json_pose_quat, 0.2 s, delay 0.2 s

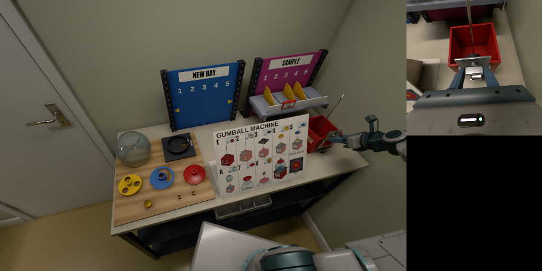R 680 -284 135, 60 37 -70, 53 -85 0, 44. Base. Head 15 49. Camera -1 170 766, 64 18 -75, 27 -96 0
{"arm": {"position": [0.680, -0.284, 0.135], "rotation": [0.105, -0.888, -0.254, -0.370], "gripper": 0.044}, "base": [0.000, 0.000, 0.000], "head": [0.270, 0.851]}

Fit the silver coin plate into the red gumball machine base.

{"arm": {"position": [0.680, -0.284, 0.108], "rotation": [0.104, -0.887, -0.254, -0.371], "gripper": 0.034}, "head": [0.269, 0.851]}
